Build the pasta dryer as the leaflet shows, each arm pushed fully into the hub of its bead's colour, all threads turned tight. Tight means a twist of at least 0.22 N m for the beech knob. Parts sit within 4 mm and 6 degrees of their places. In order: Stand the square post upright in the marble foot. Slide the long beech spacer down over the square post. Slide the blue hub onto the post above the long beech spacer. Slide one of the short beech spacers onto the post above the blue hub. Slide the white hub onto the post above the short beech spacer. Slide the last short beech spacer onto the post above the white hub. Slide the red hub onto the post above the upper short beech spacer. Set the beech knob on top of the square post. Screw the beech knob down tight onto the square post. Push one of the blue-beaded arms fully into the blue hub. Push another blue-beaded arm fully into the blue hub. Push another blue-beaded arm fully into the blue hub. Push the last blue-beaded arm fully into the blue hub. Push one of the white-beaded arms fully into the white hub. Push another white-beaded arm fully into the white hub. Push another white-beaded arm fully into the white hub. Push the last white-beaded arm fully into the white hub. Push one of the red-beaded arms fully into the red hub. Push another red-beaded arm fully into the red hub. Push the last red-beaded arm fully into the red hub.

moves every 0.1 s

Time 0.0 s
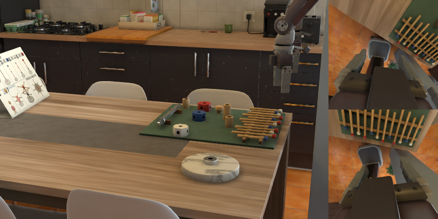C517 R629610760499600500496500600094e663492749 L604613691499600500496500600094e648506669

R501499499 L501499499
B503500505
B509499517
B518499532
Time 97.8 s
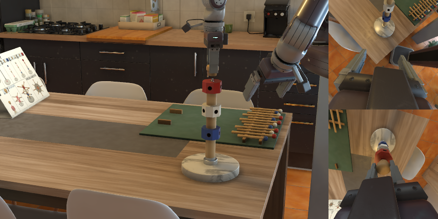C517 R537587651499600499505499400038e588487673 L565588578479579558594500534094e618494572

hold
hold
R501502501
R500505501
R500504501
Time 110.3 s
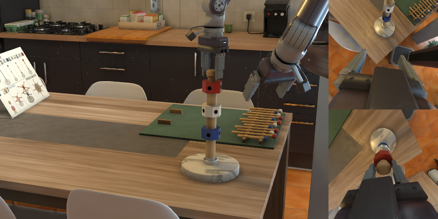C517 R537592651499600500568500426049e587490672 L565588578479579558594500534094e618494572

R501499501500457500500
R501500501500447500500
R501500500500446500500
R501499500500445500500
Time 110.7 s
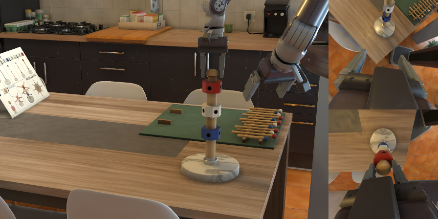C517 R537592651499600500600501493049e587490672 L565588578479579558594500534094e618494572

R501499501500445500500
R501499501500445500500
R501499501500446500500
R501499501500446500500
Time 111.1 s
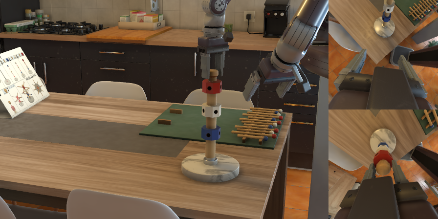C517 R537592651499600500574501568049e587489672 L565588578479579558594500534094e618494572

R501499501500445500500
R501499501500445500500
R501499501500445500500
R501500501500446500500
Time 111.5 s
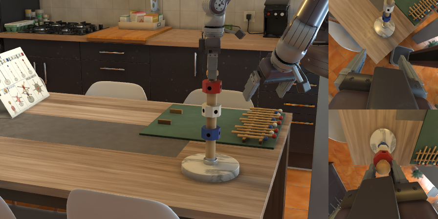C517 R537592651499600499502501600049e587489672 L565588578479579558594500534094e618494572

R501500500500446500500
R501499500500445500500
R501499501500445500500
R500499501500445500500
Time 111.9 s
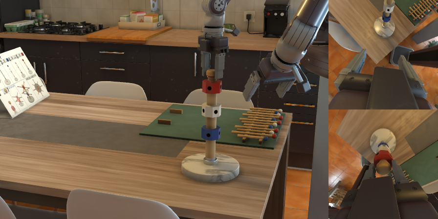C517 R537592651499600499429500570049e587490672 L565588578479579558594500534094e618494572

R501499501500446500500
R501499501500446501500
R501499501500445501500
R501499501500445500500
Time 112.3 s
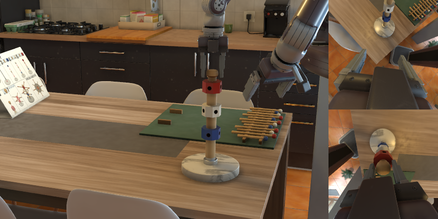C517 R537592651499600499400499498049e587490672 L565588578479579558594500534094e618494572

R501500501500445500500
R501500501500445501500
R501499501500446501500
R501499501500446500500
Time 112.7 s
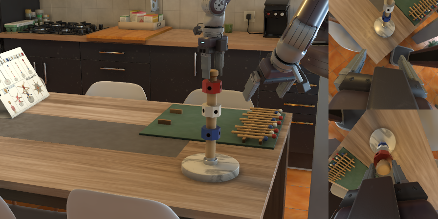C517 R537592651499600499433499426049e587490672 L565588578479579558594500534094e618494572

R501499500500446500500
R501499500500445500500
R501499501500448501500
R501499501500468501500
